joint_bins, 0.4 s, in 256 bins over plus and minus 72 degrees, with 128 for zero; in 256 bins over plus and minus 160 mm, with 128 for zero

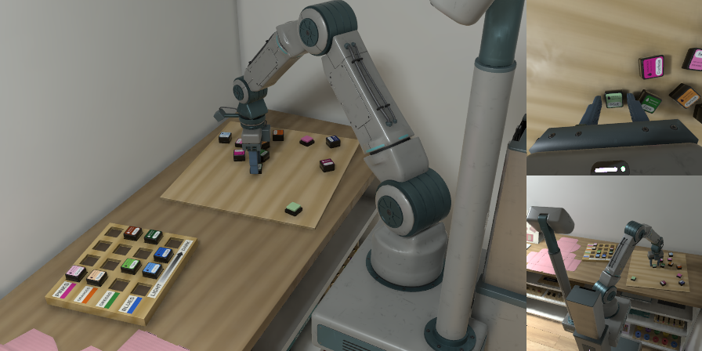R joints 25 38 4 97 -4 45 -45, 557 -204 30, 0 0 -100, 43 -90 0, 46. Torso joints 505. Base. Camera -219 945 877, 46 -70 -54, -85 -52 -5

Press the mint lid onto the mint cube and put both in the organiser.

128 129 128 128 128 127 128 107 128 128 128 128
